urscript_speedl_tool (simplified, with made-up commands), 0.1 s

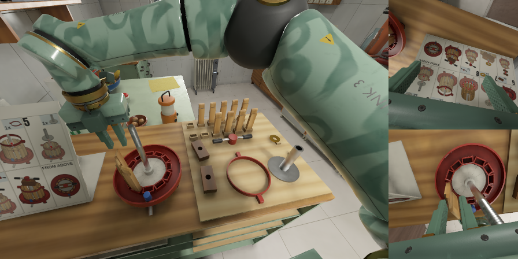R -198 273 243, 2 100 0, 96 -2 27, 22. L -421 176 103, -5 99 16, -96 0 -27, 110. Base. Head -16 43. Camera 1318, 0 69 73, 100 0 0

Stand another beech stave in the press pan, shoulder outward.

right: speedl(in_tool([0.119, 0.206, -0.052, 0.00, 0.01, -0.96]), a=5)
right: rq_move(197)
left: speedl(in_tool([0.000, 0.000, 0.000, 0.00, 0.00, 0.00]), a=5)
left: rq_move(0)
set_base([0.000, 0.000, 0.00])
set_head([0.00, 0.00])
